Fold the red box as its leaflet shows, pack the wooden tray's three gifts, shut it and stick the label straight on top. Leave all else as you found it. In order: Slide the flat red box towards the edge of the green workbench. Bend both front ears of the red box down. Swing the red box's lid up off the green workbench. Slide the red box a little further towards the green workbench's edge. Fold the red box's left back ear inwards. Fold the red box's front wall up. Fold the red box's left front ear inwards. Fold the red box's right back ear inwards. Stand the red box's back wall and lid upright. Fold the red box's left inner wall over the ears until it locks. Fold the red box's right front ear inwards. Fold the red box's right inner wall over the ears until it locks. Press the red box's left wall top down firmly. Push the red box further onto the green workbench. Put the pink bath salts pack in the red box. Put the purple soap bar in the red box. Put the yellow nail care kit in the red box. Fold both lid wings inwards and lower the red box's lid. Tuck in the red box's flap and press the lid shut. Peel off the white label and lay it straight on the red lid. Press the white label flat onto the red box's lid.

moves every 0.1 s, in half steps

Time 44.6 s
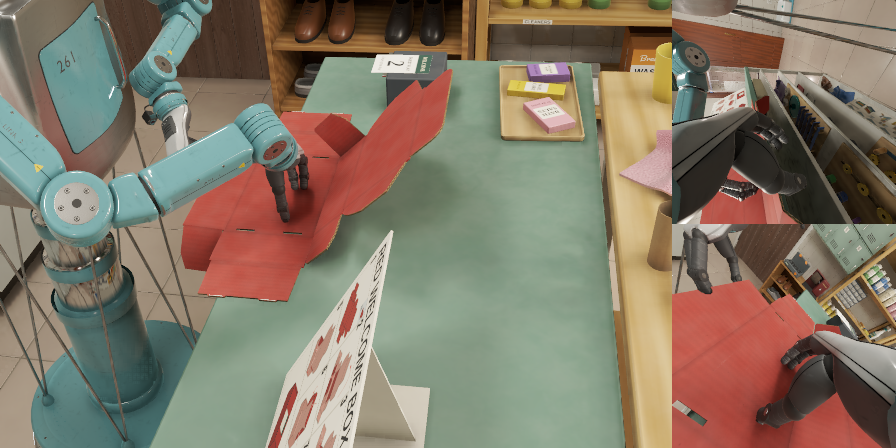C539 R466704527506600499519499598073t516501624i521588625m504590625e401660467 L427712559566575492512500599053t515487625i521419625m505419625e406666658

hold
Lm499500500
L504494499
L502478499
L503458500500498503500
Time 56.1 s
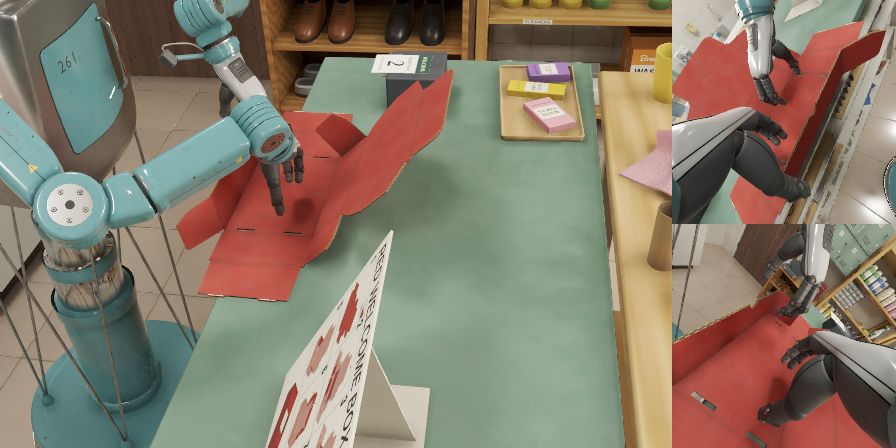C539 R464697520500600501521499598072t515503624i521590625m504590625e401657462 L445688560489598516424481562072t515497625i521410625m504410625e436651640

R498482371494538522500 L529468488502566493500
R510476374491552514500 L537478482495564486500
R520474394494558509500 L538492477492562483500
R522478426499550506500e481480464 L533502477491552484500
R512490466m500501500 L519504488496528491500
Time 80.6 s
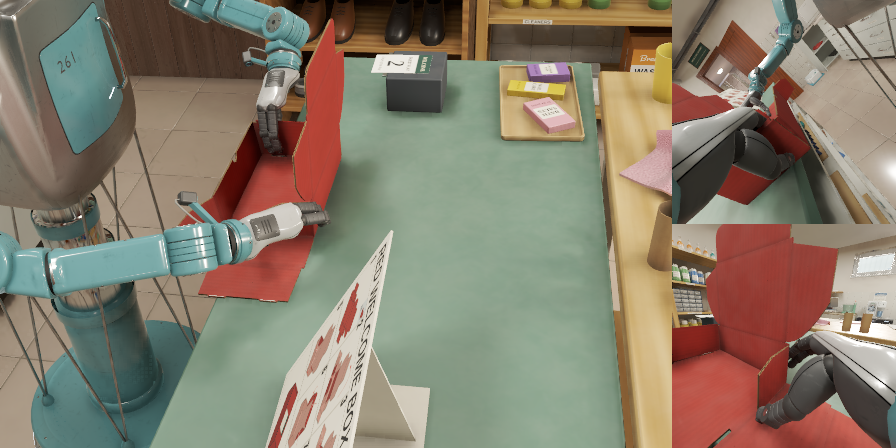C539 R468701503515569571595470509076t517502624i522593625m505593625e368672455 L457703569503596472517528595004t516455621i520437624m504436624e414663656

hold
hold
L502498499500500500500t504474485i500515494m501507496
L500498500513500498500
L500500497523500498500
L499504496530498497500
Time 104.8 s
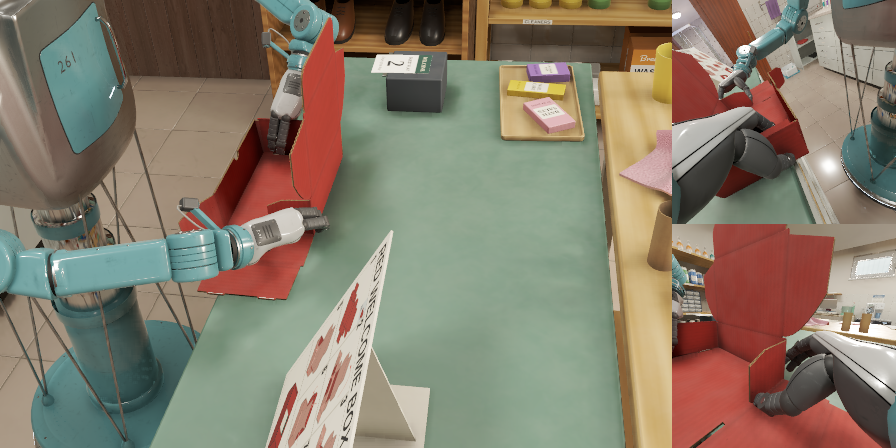C539 R468703504517568571594468509059t527512624i521588625m505585625e368673457 L457702570473596503515501599004t516456622i520438623m504436623e435646648

L501510494506502498500
L501512494507500500500
L501512494
Le504496495
hold
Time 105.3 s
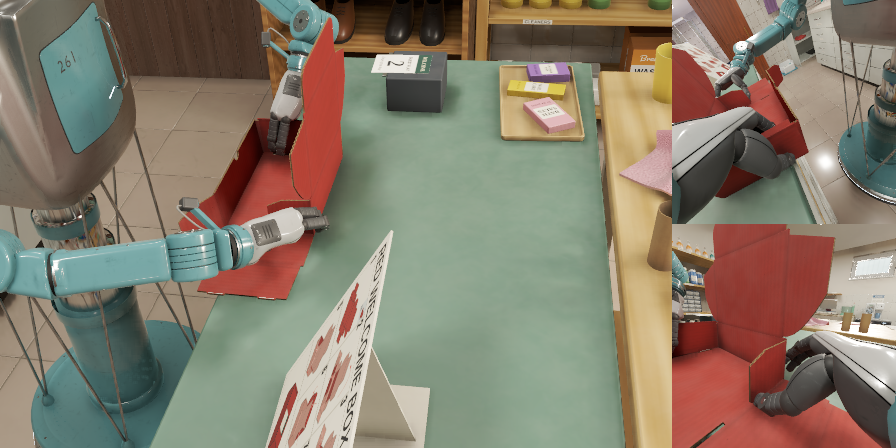C539 R468703504517569571594468508059t526512624i521588625m505585625e368673457 L457702570473596506516498599004t516456622i520438623m504436623e436645646

Lt502473485m501506498
hold
L502510496499500506500t501478489i500512496m500504498
L505508496495496516500t500483492i500509498m500503499
L506506498494494525500t499486494i500507499m500502500
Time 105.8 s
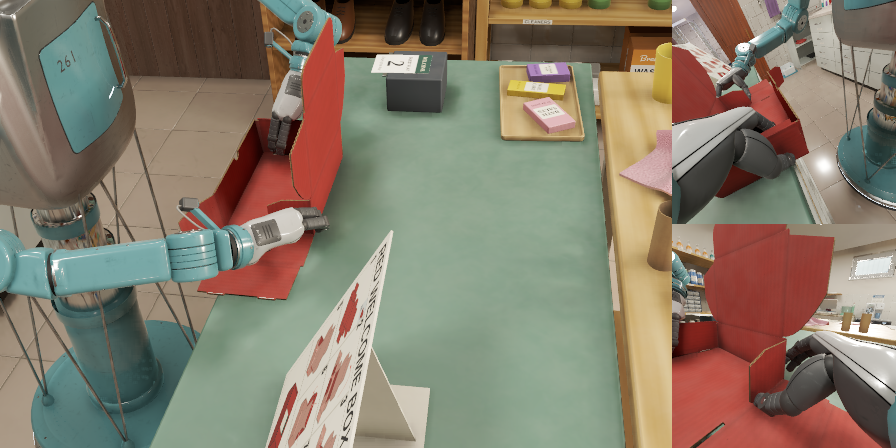C539 R468703504517568571594468508059t527512624i521588625m505585625e367673457 L457702570468595504515501599004t516456622i520438624m504436623e437645646

L507506500493494530500t499488495i500505499m500501500
L507506500496494531500t499489496
L507508500497494530500t499490496i500504498m500501499
L506508498500496523500i500506498m500503499
L504508499500498513500t499490496
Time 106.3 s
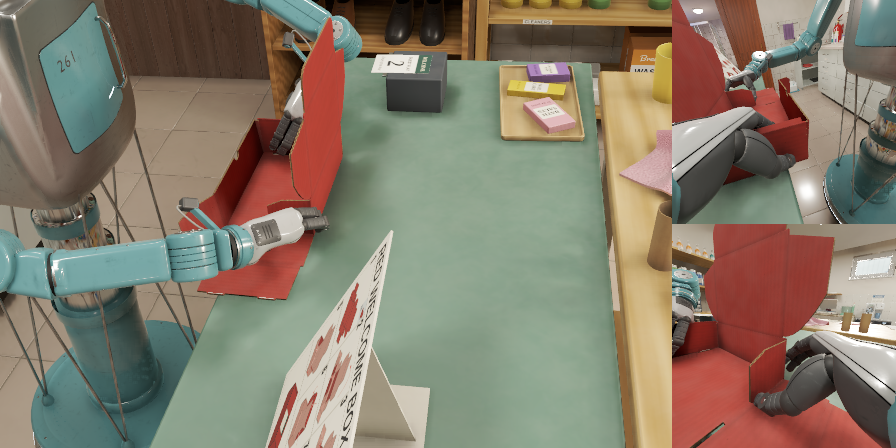C539 R468703504517568571594468508059t526513624i521588625m505585625e367673457 L458702570446584499510508599006t515457622i521437624m504436623e438648639

Li500504499m500502500
hold
hold
L504510499503496510500
L506512501504496515500t499490496m500502499
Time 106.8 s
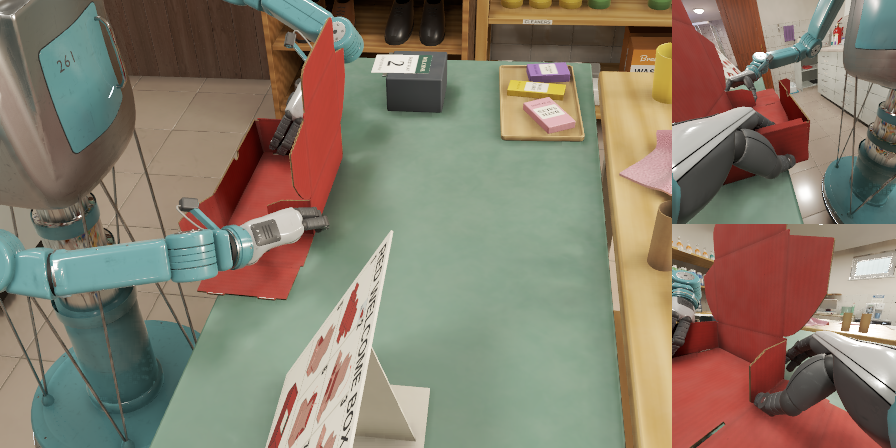C539 R468703504517568571594468508058t526513624i521588625m505585625e367673457 L458702569445583499509508599006t515458623i521438624m504436623e438648638

L506514501503498518500i500503499
L506516501504496519500t502488496i500505499m500501500
L506516501506496521500
L507518502506496521500
hold
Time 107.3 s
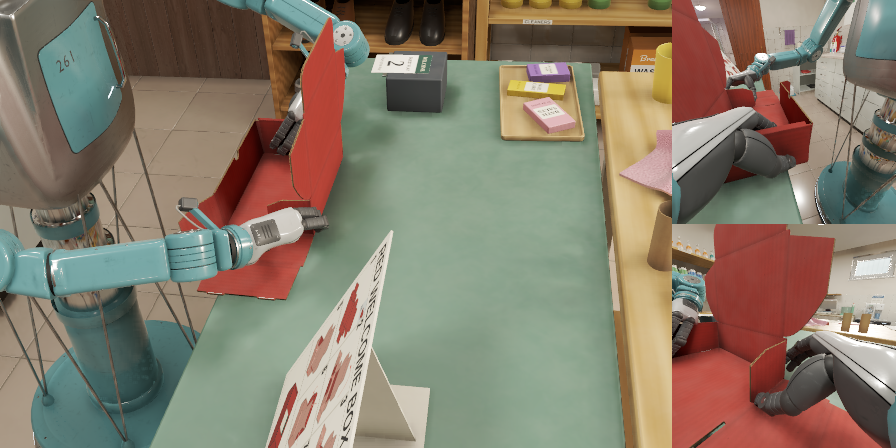C539 R468703504517568571594468508058t526513624i520588625m505585625e367673457 L458702569439580499510508599006t514459624i521439624m504437624e439649634

hold
hold
Lt501493498i500502499
Lt499500500i500501500
Lt500501500i500499500m500499500
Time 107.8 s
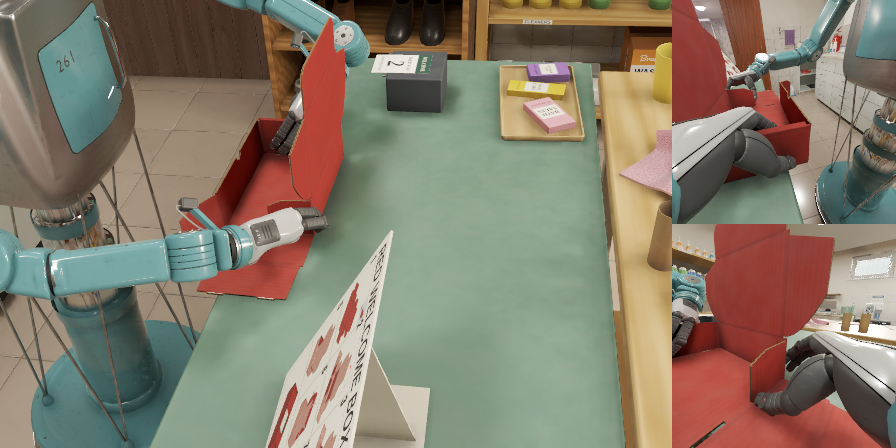C539 R468703504517568571594468508058t526513624i521588625m505585625e367673457 L458702569439580499510508599008t514460624i521438624m504437624e439649634

Lt500501500i500498500m500498500
Lt500502499i500497500m500497500
Lt500502499i500497500m500496500
Lt501514500i500492501m500491501
Lt501514501m500493502
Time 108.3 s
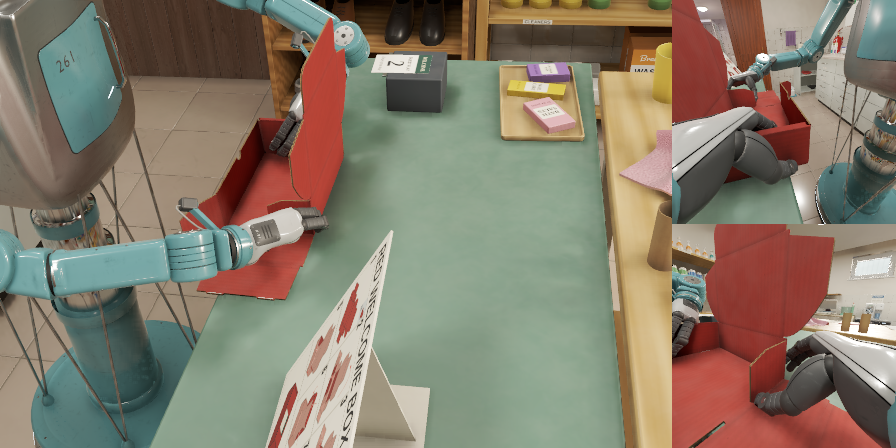C539 R468703504517568571594468508058t526513624i520588625m505585625e367673457 L458701569439579499509508599024t514469624i521432625m504429624e439649634

Li500496501m500497501
Li500500501m500501500
Li500501500m500503500
hold
L502514503506498508500t501500500
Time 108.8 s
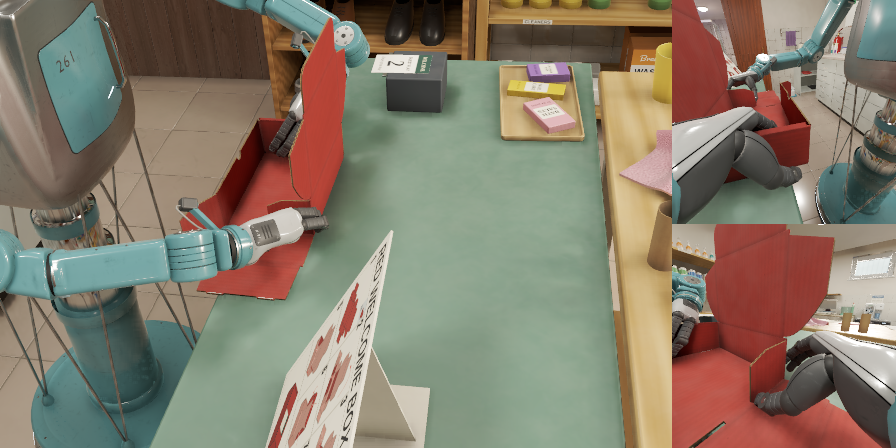C539 R468703504517568571594468508058t526513624i521588625m505585625e367673457 L458701569439579499509508599031t514476624i521430625m504430625e439649634

L503506500506500501500
L502496499506502491500
L499488496505504484500
L496484495503506478500
L498484497501504474500e500480530
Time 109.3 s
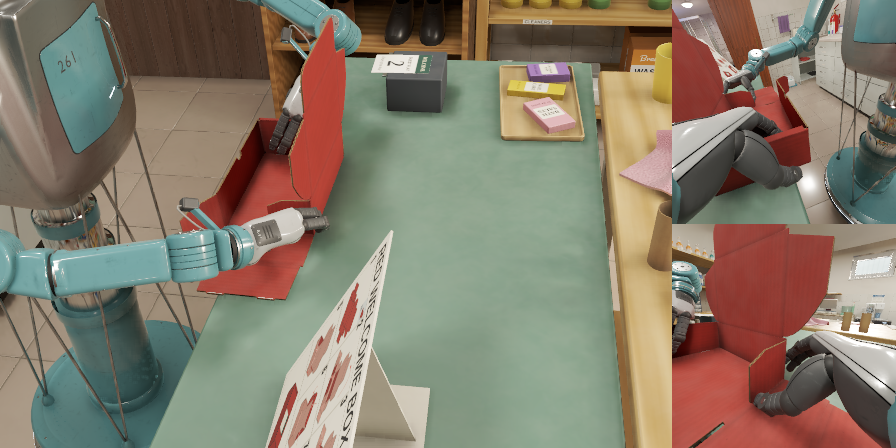C539 R468703504517568571594468508059t527512624i521588625m505585625e367673457 L458700568454589503513503599031t515476624i521430625m504430625e439647639

L496486498501504474500
L496490498499504476500
L496496498500502483500
L499500498501500492500
hold
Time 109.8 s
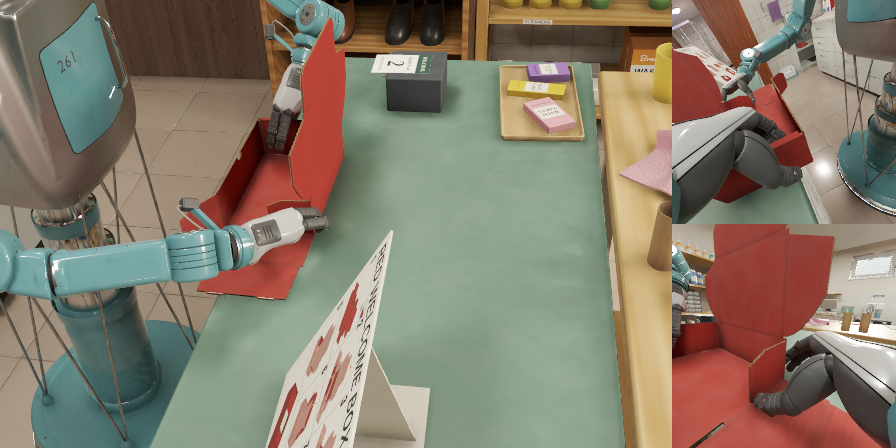C539 R468703504517568571594468508059t527512624i521588625m505585625e367673457 L458698568468595504515501599031t515476624i521430625m504430625e438643645

hold
hold
L498494501501500492500
L497486500501500482500
L496478498504498472500
L496474498506496468500
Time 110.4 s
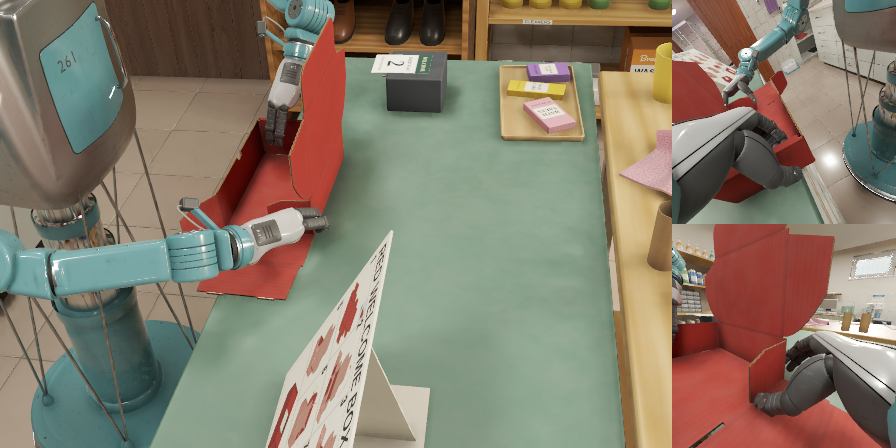C539 R468703504517568571594468508059t527512624i521588625m505585625e367673457 L458695568480598506514497599031t515476624i521430625m504430625e437641649

L496470498507492467500
L496466498507486470500
L498464497509480476500
L499464498510474480500
L503468500509468486500
